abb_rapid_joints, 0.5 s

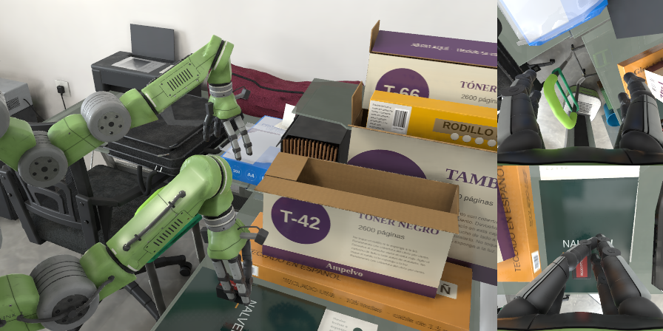R joints -12 -20 87 55 109 144 -96, 518 -162 857, 21 -19 -96, -71 -71 -2, 0, tips 18 22 143, 18 32 158, -18 25 158, -18 -22 158. L joints 8 33 68 15 123 147 -139, 635 262 938, 7 -4 -100, 29 -96 5, 126, tips 18 74 147, 18 -74 147, -18 -74 147, -18 74 147. Torso joints 575. Camera 274 -805 1562, 31 79 -52, 93 -37 0
T_ROB_R: MoveAbsJ [-12.1,-19.7,86.7,54.6,108.8,144.2,-96.1], vmax, fine, tool0;
T_ROB_R: g_MoveTo 0.0;
T_ROB_R: Set_thumb [18.2,21.6,143.4];
T_ROB_R: Set_index [18.4,32.1,158.0];
T_ROB_R: Set_middle [-18.4,25.1,157.8];
T_ROB_R: Set_ring [-18.4,-21.7,157.6];
T_ROB_L: MoveAbsJ [7.8,33.3,68.2,14.6,123.4,146.9,-139.3], vmax, fine, tool0;
T_ROB_L: g_MoveTo 126.1;
T_ROB_L: Set_thumb [18.4,74.0,146.6];
T_ROB_L: Set_index [18.4,-74.1,146.5];
T_ROB_L: Set_middle [-18.4,-74.1,146.5];
T_ROB_L: Set_ring [-18.4,74.1,146.5];
Set_torso [574.7];

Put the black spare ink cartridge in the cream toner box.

T_ROB_R: MoveAbsJ [-6.9,-11.9,91.8,58.5,103.8,157.3,-109.7], vmax, fine, tool0;
T_ROB_R: Set_thumb [18.2,38.2,125.2];
T_ROB_R: Set_index [18.4,15.3,157.0];
T_ROB_R: Set_middle [-18.4,-7.9,149.6];
T_ROB_R: Set_ring [-18.4,7.7,149.6];
